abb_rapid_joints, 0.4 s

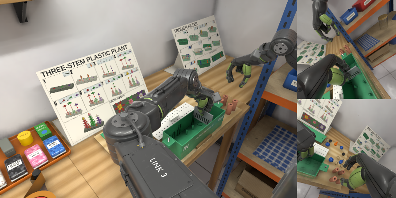R joints -7 61 28 126 56 -89 26, 388 -430 183, 0 0 -100, 99 -17 0, 32, tips 15 23 125, 24 71 125, 6 70 126, -10 40 66, -22 39 59. L joints 77 -10 -89 66 90 -48 -18, 411 -261 106, -1 -8 -100, 0 100 -8, 0, tips 15 -40 124, 24 -55 125, 6 -55 125, -10 -43 56, -22 -42 51. Torso joints 458. Base. Camera 110 300 614, 59 -54 -60, -67 -74 0
T_ROB_R: MoveAbsJ [-6.7,60.6,28.3,125.6,56.4,-89.3,26.4], vmax, fine, tool0;
T_ROB_R: g_MoveTo 32.3;
T_ROB_R: Set_thumb [15.0,23.1,124.7];
T_ROB_R: Set_index [23.8,70.6,125.2];
T_ROB_R: Set_middle [6.1,70.3,125.8];
T_ROB_R: Set_ring [-9.6,39.7,65.8];
T_ROB_R: Set_little [-21.6,38.9,59.3];
T_ROB_L: MoveAbsJ [77.4,-10.5,-89.4,66.3,89.8,-47.6,-17.9], vmax, fine, tool0;
T_ROB_L: g_MoveTo 0.0;
T_ROB_L: Set_thumb [15.4,-40.3,123.9];
T_ROB_L: Set_index [23.9,-55.1,125.3];
T_ROB_L: Set_middle [5.9,-54.8,124.7];
T_ROB_L: Set_ring [-9.8,-43.3,55.6];
T_ROB_L: Set_little [-22.1,-42.2,50.7];
Set_torso [457.9];
Set_base [0.0,0.0,0.0];

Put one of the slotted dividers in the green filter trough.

T_ROB_R: MoveAbsJ [-6.8,60.5,28.3,125.6,56.4,-89.3,26.3], vmax, fine, tool0;
T_ROB_R: g_MoveTo 32.7;
T_ROB_R: Set_thumb [15.1,23.1,125.0];
T_ROB_R: Set_index [23.8,71.1,125.4];
T_ROB_R: Set_middle [6.0,70.3,125.9];
T_ROB_R: Set_ring [-9.6,39.7,65.6];
T_ROB_R: Set_little [-21.6,38.4,59.7];
T_ROB_L: MoveAbsJ [74.0,-11.2,-91.8,63.4,89.4,-44.6,-20.8], vmax, fine, tool0;
T_ROB_L: Set_thumb [16.4,-49.6,120.8];
T_ROB_L: Set_index [22.9,-50.4,123.6];
T_ROB_L: Set_middle [5.6,-49.2,122.0];
T_ROB_L: Set_ring [-9.9,-43.5,55.5];
T_ROB_L: Set_little [-21.7,-42.2,50.7];
Set_base [-0.2,-0.2,0.0];
